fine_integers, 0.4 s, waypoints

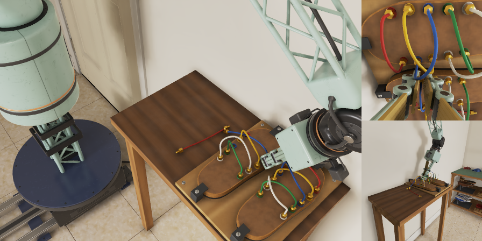R 302 -806 67, 11 41 -91, -96 26 0, 9. Base. Camera -177 -1022 760, 42 50 -75, 76 -65 0
30206,-80615,6687,-16803,22010,3746,932,0,0,0

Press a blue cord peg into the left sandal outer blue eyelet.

30176,-79890,11267,-16856,22057,3635,2325,74,34,2
